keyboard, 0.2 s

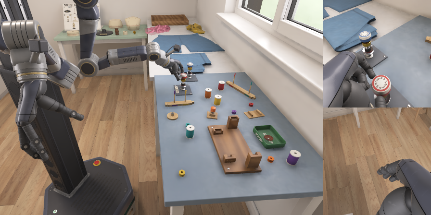R -238 336 373, 56 83 -3, -51 32 -80, 96, tips 15 -12 123, 21 106 124, 4 106 125, -13 107 122, -28 104 102. L 106 514 1018, 49 86 -16, -31 0 -95, 20, tips 17 -22 106, 17 -72 107, 6 -44 74, -10 -40 66, -21 -39 60. Base. Camera 591, -1 57 82, 100 1 0

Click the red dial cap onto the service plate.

L> f1 x1 thumb 0 -1 0 index 0 2 0
